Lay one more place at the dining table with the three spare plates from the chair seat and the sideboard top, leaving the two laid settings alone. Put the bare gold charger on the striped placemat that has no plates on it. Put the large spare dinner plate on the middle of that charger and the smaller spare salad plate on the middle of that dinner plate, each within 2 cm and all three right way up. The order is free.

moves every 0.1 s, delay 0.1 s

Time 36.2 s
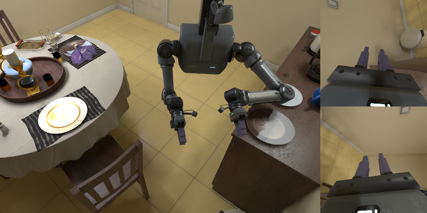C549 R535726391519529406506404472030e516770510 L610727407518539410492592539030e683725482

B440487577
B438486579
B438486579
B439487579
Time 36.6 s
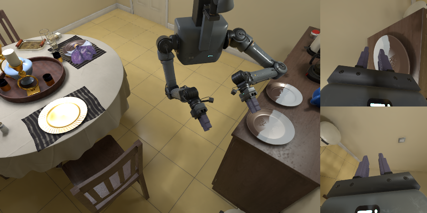C549 R568726415541529413512404474030e521770526 L638727449539539417483592536030e690725539

B441487577
B443487574
B446488569
B450490564
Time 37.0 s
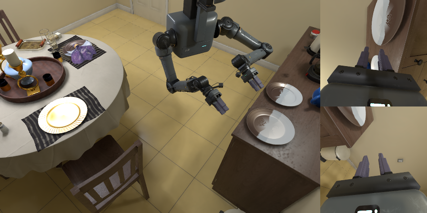C549 R591726440558529423517404477030e523770537 L652727487555539426476592532030e687725580

B456491557
B461492550
B467494543
B474496534
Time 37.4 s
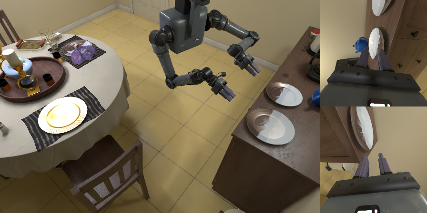C549 R606726465570529434521404480030e522770549 L658727522567539437471592527030e676725621

B481497524
B488498515
hold
hold
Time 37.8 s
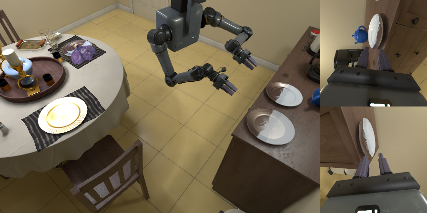C549 R610726475574529439522404482030e521770555 L659727535571540441469592525030e668725639

hold
hold
hold
hold
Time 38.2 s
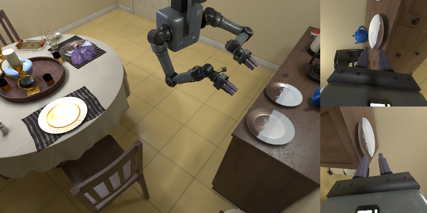C549 R611726474574529439522404482030e521770555 L659727534571539441470592525030e669725638

hold
hold
R504505497 L504505497
R508512493 L509513493
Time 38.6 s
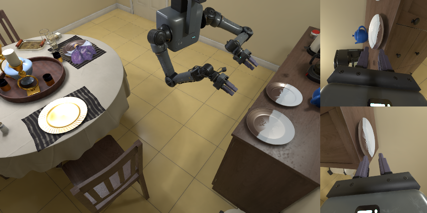C549 R611727474574529439522404482030e521770555 L660727534571539441470592525030e669725639

R514521488 L517522487501500501500
R520528483501500501500 L523529482501500502500
R523533481 L525535480
R524534480 L527535479501501501500
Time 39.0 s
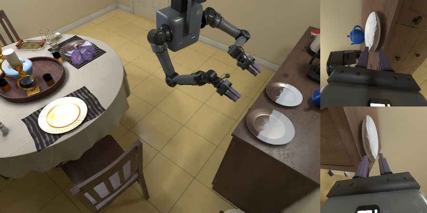C549 R618736468574530439523405481030e522770554 L667738528570542442468591526030e666732639

R524533481e505495489 L527531480
R523529481501501501500 L525527481501500501500
R522520481 L523516481
R522510483500500500500 L520507483
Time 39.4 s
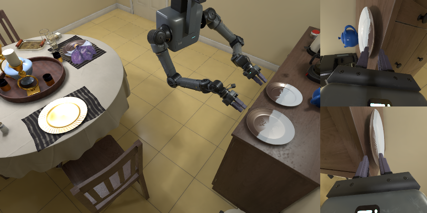C549 R628750459573531439524405480030e525767550 L678751519569544443466590528030e657745637

R518505485 L517503486
R514503489 L514503489e496502493
R511502491 L509504493
R509501493 L505505496
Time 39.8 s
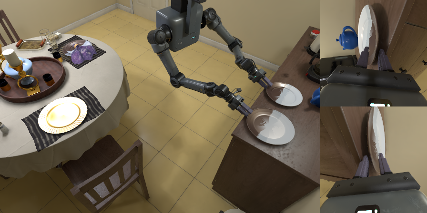C549 R636752453573531439524405480030e531761544 L686753513569543442467590528030e653748632

R505500496 L502503498
R501500499
hold
hold
hold
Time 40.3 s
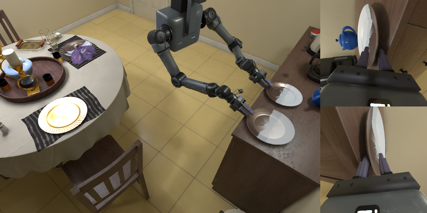C549 R637752452573531439524405480030e532760543 L686753513569543442467590528029e653748632

hold
R501500499
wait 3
R501499500500500500470
hold
R500500499
